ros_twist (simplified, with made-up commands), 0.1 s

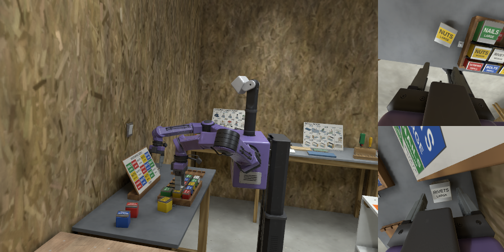R 617 -300 84, 6 20 -98, 96 -28 0, 75. L 389 223 140, 0 0 -100, -15 -99 0, 56. Base. Camera 232 1721 682, 8 -98 -16, -99 -9 5

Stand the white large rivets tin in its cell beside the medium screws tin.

right_twist: {linear: {x: 0.001, y: 0.004, z: -0.071}, angular: {x: 0.00, y: 0.00, z: 0.00}}
right_gripper: {position: 0.075}
left_twist: {linear: {x: 0.000, y: 0.000, z: 0.000}, angular: {x: 0.00, y: 0.00, z: 0.00}}
left_gripper: {position: 0.056}
cmd_vel: {linear: {x: 0.000, y: 0.000}, angular: {z: 0.00}}
